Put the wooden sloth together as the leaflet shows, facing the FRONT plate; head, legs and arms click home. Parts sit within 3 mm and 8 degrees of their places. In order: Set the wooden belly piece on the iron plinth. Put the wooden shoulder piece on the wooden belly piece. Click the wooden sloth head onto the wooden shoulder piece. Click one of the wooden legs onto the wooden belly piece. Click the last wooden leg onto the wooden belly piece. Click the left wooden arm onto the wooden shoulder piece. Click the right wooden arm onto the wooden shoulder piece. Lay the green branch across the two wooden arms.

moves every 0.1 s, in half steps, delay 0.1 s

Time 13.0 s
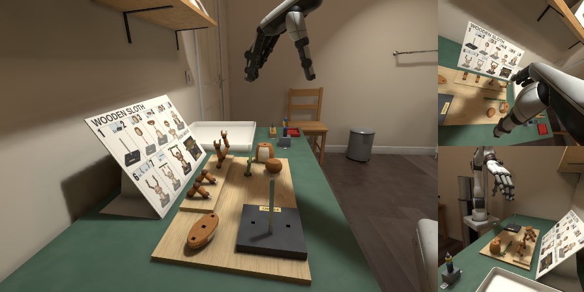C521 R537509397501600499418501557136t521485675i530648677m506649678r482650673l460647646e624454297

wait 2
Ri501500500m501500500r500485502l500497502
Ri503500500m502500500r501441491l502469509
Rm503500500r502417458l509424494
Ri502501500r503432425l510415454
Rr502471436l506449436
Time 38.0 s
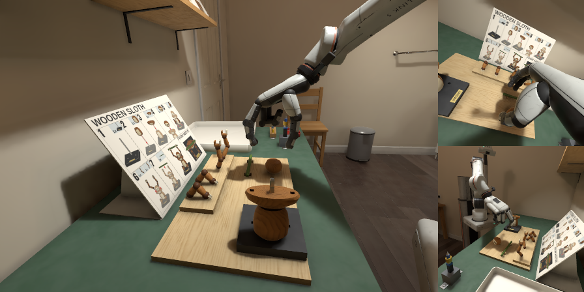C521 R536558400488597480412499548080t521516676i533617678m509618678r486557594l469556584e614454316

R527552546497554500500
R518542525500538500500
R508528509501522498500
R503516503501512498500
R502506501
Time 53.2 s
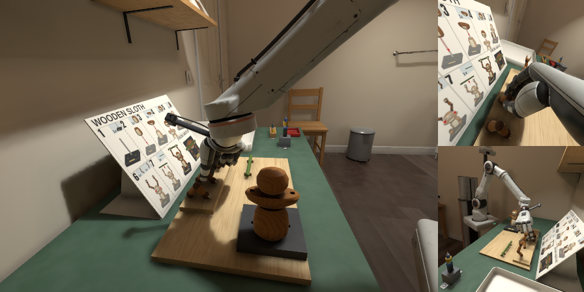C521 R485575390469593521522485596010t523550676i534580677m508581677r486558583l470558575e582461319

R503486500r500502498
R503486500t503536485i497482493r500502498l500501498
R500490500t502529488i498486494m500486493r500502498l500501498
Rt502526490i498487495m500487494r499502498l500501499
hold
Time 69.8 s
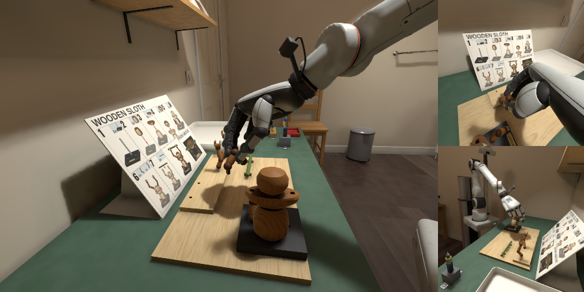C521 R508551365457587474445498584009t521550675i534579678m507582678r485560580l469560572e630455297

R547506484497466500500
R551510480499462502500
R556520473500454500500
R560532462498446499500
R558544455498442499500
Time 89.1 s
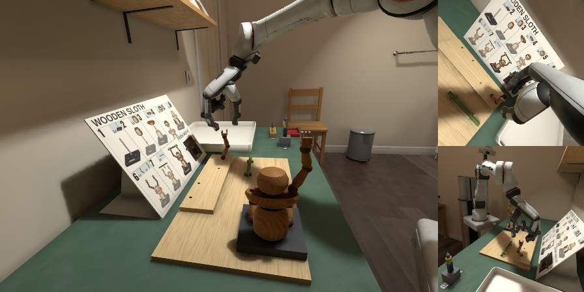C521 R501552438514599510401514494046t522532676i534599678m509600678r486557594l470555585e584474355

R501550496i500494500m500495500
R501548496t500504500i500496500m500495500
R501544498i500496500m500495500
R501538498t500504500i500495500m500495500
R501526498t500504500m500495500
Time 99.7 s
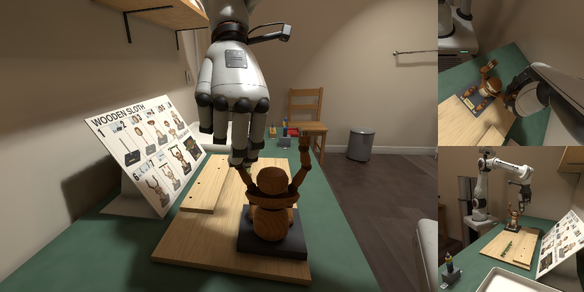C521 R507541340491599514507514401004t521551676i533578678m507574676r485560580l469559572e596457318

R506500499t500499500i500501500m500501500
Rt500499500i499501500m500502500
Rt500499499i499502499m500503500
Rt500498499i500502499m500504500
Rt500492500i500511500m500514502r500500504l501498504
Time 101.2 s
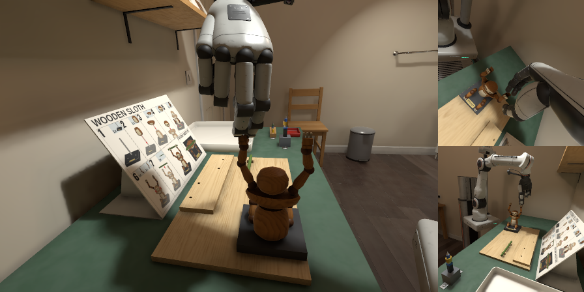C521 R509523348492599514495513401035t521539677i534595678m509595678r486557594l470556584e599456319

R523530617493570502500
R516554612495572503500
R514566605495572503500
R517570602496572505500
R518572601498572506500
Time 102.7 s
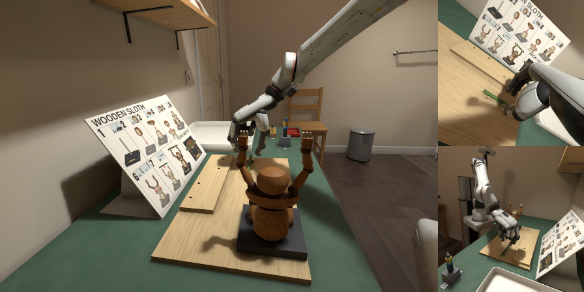C521 R521573419501600499402501521035t521538677i534595678m509594678r486557594l469555585e600460338

R502510501
hold
R501500498
hold
hold
hold
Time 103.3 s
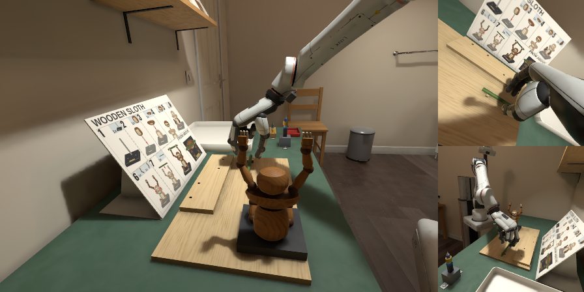C521 R521574419500600500402500521035t521538677i533595678m509594678r486557594l469555585e600461338

hold
R500498497
hold
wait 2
R500512497t500506500i500496500m500495500
R498528496
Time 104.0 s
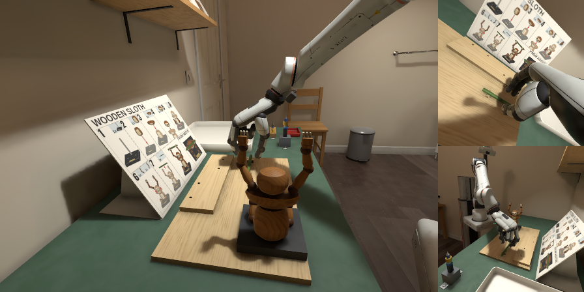C521 R521575419500600500402500521032t521540677i533594678m509593678r486557594l469555585e600461339

R499534494t500506500i500495500m500495500
R500530497t500505500i500495500m500495500
R501520498t500505500i500495500m500495500
R501514498t500505500i500495500m500495500
R501506498t500505500i500495500m500495500
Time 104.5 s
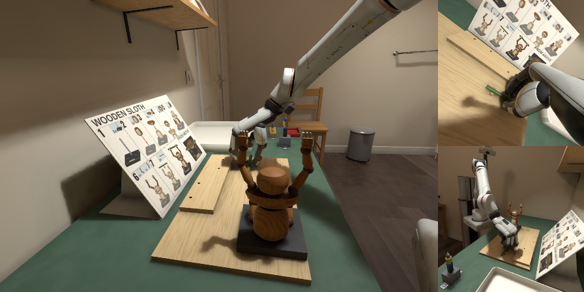C521 R520582418500600500402500521015t521549677i534586678m509584678r486557594l469555585e598462341

Rt500505500i500495500m500495500
Rt500501500i500495500m500495500
Rt500500499i500495500m500499500
Rt501510497i499497499m499496498
Rt502527491i498491496m499489495r500501496l501501497
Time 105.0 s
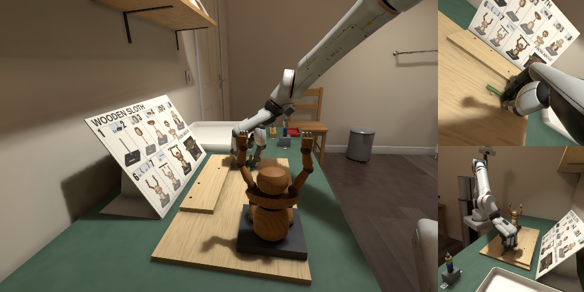C521 R520583418500600500402500521008t521550677i534580678m509580678r486557594l469555585e598462341

Rt505541483i497484493m499482491r500500496l501501496
Rt505543480i496480491m499479489r500500496
R501494498t505543480m498479489r500500496l501501496
R501474493r500500496
R501452486500498500500r500501496l501501497
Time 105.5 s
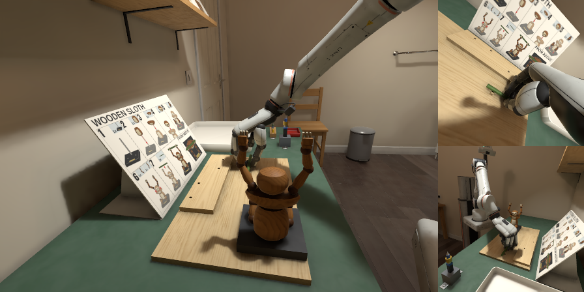C521 R520581418500600500402500521005t521554676i533580678m511580678r486557587l470557578e598462340

R502434463500482500500r500501496l500501497
R501426439500464500500
R501422420500454500500r499501496l500501497
R503420412498448499500
R502422406497446497500r499501497l500501497
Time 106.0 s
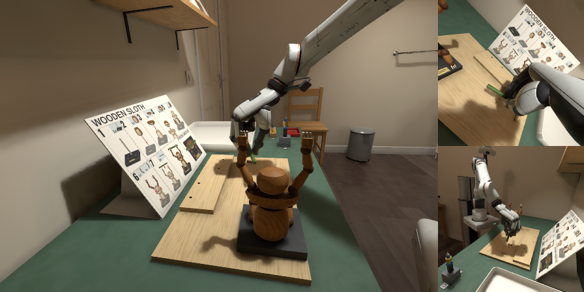C521 R521561401499600502401500489005t521554676i533580678m511580678r486558582l470559574e604457328

R501424408497446497500
R501426408496446499500r500502498
R502424406494446498500
R501426408495448496500
R501424405495446496500
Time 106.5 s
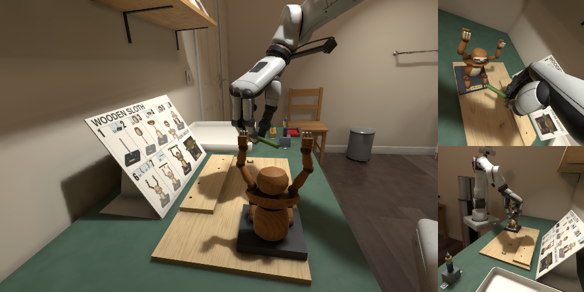C521 R521541376499600502418501443005t521554676i533580678m511580678r486560579l469559572e609455319

R499426403495446496500
R498430405495448496500
R499434401494446498500
R500442399494448498500
R501460402497454497500
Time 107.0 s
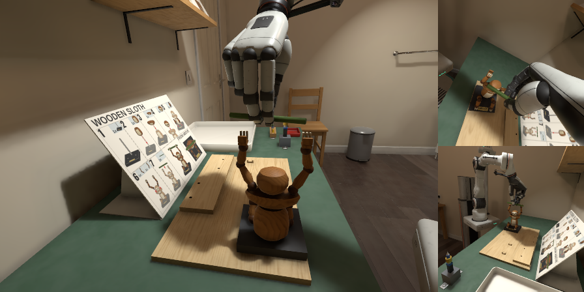C521 R521523350499600502456501410005t521554676i533580678m511580678r486560579l469559572e610454314

R498480411497460497500
R498504439495472496500t506542481m496478488r499501500
R500518466494486498500
R501518486496496499500
R502510494497498500500m502481490
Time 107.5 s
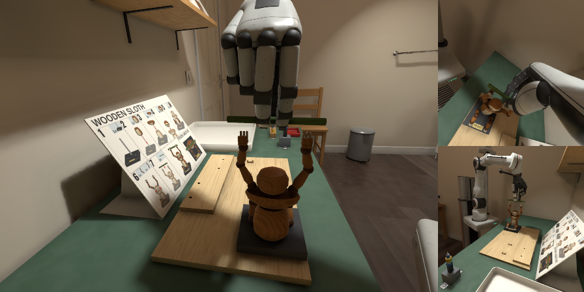C521 R521523335500600501476501403005t521553677i533580678m504578677r485561579l469559572e611454312

R503504497
hold
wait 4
R502498501t503542481
hold
hold
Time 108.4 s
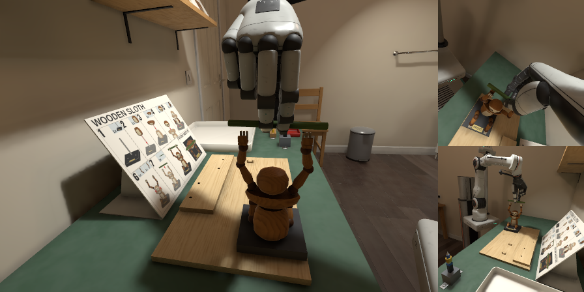C521 R521524335500600500477500403005t522553677i533580678m507579678r485561580l469559572e610454312

hold
R502502501500498500500
R502506501501496498500
R502510501501496498500
R502510501
R502510501500498500500
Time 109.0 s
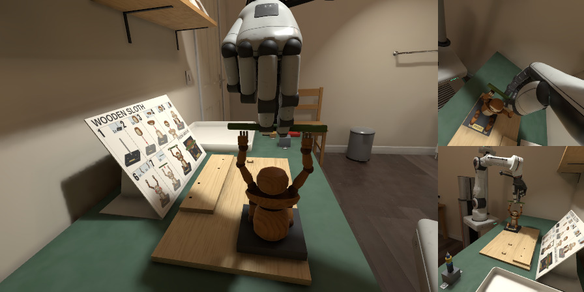C521 R521526335501600501479501402005t522553677i533580678m507579678r485561580l469559572e609454313

R502510501
R502510501t502542481i496479491
R502510501
R503510500502494501500
R503510500500488503500
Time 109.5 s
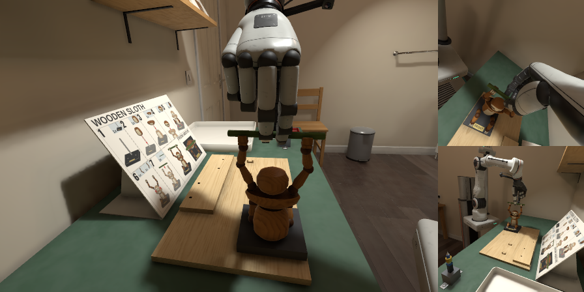C521 R521529335500600501481501402005t522553677i532580678m507579678r485561580l469559572e609454313

R503506500500488503500
R503502500500494500500
hold
hold
Rt501541481
Rt500522492i499489496m501490495
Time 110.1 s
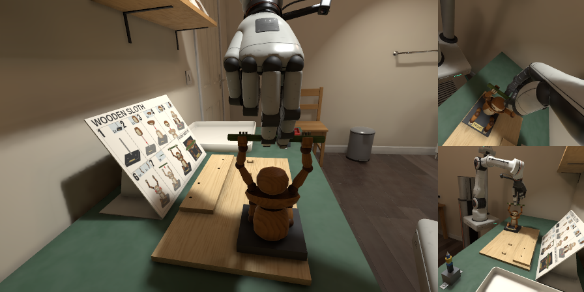C521 R521530335500600501487501401005t521553677i532580678m507579678r485561580l469559572e608454314

R502498501t501500500i500500501m500499500
Rt500499500i500501500m500501500
Rt500499500i499502500m499501500
Rt500499499i499502499m499502499
Rt500498499i500503499m499502499
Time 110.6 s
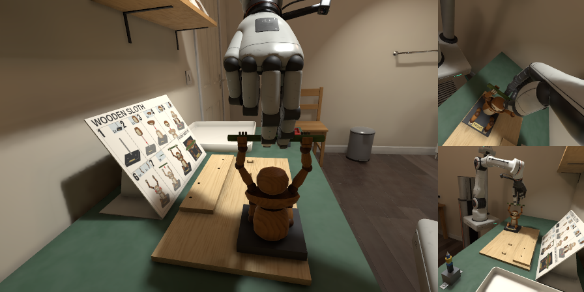C521 R521530335500600501487501401011t522550677i532583678m507581678r485561580l469559572e608454314

Rt500492500i501508500m501508500r500500504l501498504
Rt500493500i501507500r500499506l500498505
Rt500496500i501503500m502505500r501495507l501498508
R503486500t500497500i501502500m501504500r500498507l501498506
R503462500t500492500i500507500m501508500r500501505l500500504
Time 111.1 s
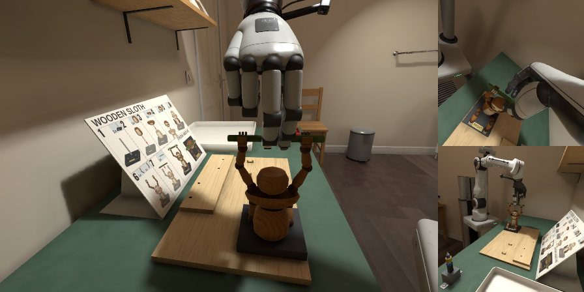C521 R521529335500600501487501401025t522543676i534590678m508590678r486557588l469556580e608454314

R517442496t500487500i500513500m500513500r500501505l500500502
R544432487t500485500i500515500m500515500l501500502
R570432478l501500502
R581446474r500499501l501500502
R573460475l500499501
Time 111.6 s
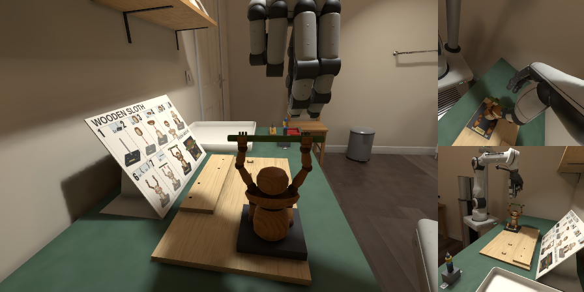C521 R534513331498600501486501401060t522526677i534607678m509607678r486558593l470556584e620454306

R554474482
R535484490
R518492494
R510498498
hold
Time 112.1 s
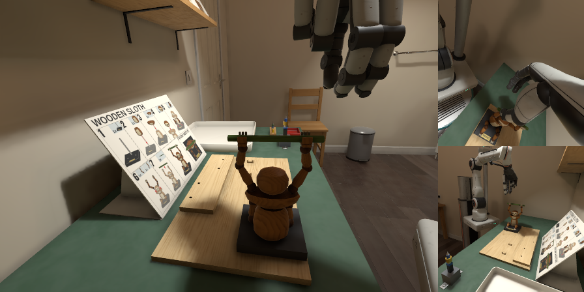C521 R543508328499600501486501401060t522526677i534607678m509607678r486557593l469555584e626454302

hold
hold
hold
hold
hold
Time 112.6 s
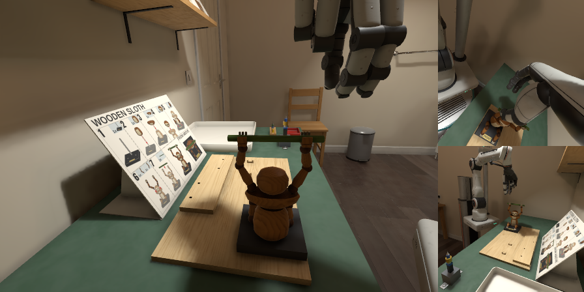C521 R543508328500600501486501401060t522526677i534607678m509607678r486557593l469555584e626454302

hold
hold
hold
hold
hold
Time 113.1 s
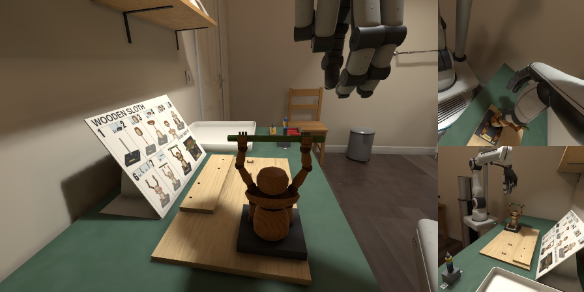C521 R543508328500600501486501401060t522526677i534607678m509607678r486557593l469555584e626454302

done
